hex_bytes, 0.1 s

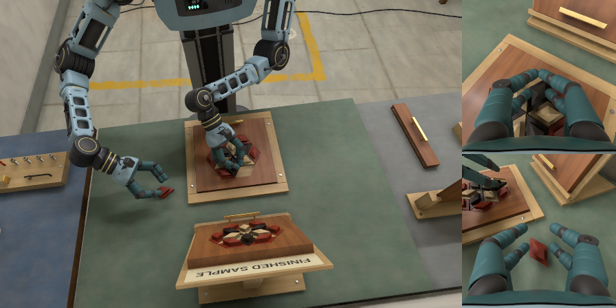R -247 770 329, 79 57 -22, -27 0 -96, 32, tips 19 -24 131, 19 24 131, -19 24 131, -19 -24 131. L -19 775 402, 44 69 -57, -80 1 -60, 0, tips 19 5 131, 19 -8 131, -19 -19 131, -19 18 131. Base. Camera 1653, -4 87 49, 100 4 0

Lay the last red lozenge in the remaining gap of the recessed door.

7F9805806800800800B70800800800800800800800800800800800800800800800800800800FFF800800800800800800800800800800800800800800800
